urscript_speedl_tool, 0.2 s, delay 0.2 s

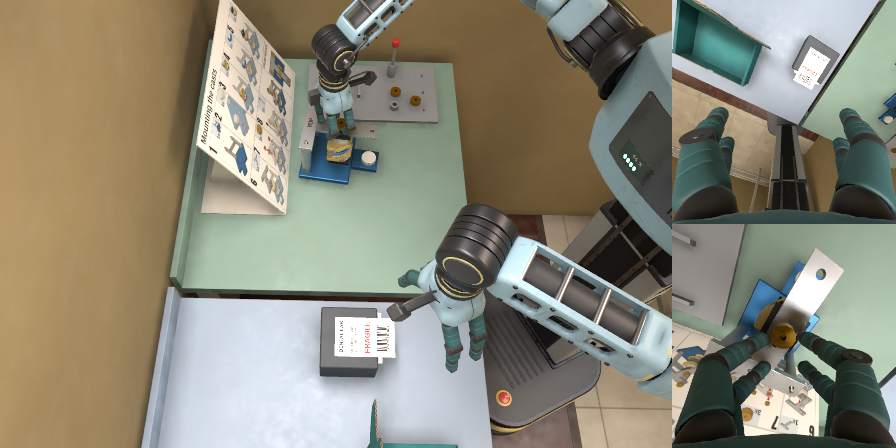R 14 994 775, 0 100 0, 39 0 -92, 31, tips 18 -24 131, 19 24 131, -19 24 131, -19 -23 131. L 157 754 259, 0 100 0, -43 0 90, 112, tips 19 66 131, 19 -66 131, -19 -66 131, -19 66 131. Camera 1139, 2 88 47, 100 -2 0

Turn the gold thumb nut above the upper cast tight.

speedl(in_tool([0.010, 0.040, -0.001, 0.00, -0.01, -2.08]), a=5) # right
rq_move(184) # right
set_thumb([0.000, 0.000, 0.000]) # right
set_index([0.000, 0.000, 0.000]) # right
set_middle([0.000, 0.000, 0.000]) # right
set_ring([0.000, 0.000, 0.000]) # right
speedl(in_tool([0.000, 0.000, 0.000, 0.00, 0.00, 0.00]), a=5) # left
rq_move(0) # left
set_thumb([0.000, 0.000, 0.000]) # left
set_index([0.000, 0.000, 0.000]) # left
set_middle([0.000, 0.000, 0.000]) # left
set_ring([0.000, 0.000, 0.000]) # left
